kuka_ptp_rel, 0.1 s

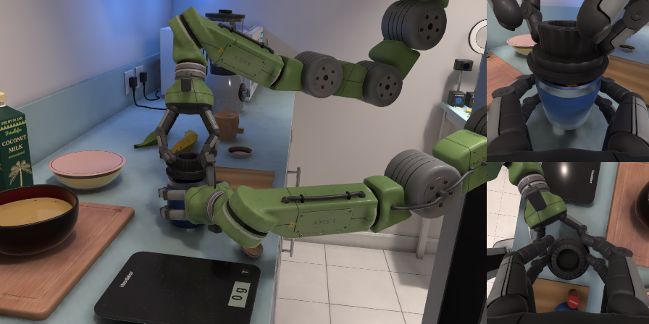R joints -10 34 53 27 72 -129 74, 653 14 140, 8 45 -89, 99 -17 0, 40, tips 19 -28 147, 18 28 146, -18 36 148, -18 -36 148. L joints 4 14 39 38 102 -95 33, 650 1 51, 25 -93 -27, -96 -26 0, 76, tips 19 46 147, 18 -46 146, -18 -47 147, -18 48 147. Torso joints 709. Base. Camera 745 843 437, -22 -91 -34, -97 22 4

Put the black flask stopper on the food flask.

R: PTP_REL {A1 0.04, A2 -0.05, A3 -0.16, A4 0.06, A5 -0.11, A6 0.18, A7 -0.20}
R: GRIP(40.3)
L: PTP_REL {A1 -0.01, A2 0.08, A3 -0.07, A4 -0.06, A5 -0.01, A6 0.02, A7 -0.03}
L: GRIP(61.3)
